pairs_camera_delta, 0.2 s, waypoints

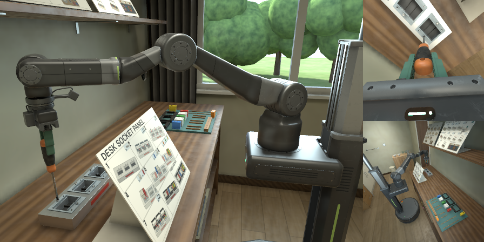R -380 78 773, 0 95 32, 64 25 -73, 31. Base. Camera 541, 0 -95 -32

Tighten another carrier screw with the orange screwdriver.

position x=+0 y=+1 z=+1 rotation rx=+0.0 ry=+28.0 rz=+9.1 grip=-9 | base forward=+0 left=+0 turn_left=+0.0
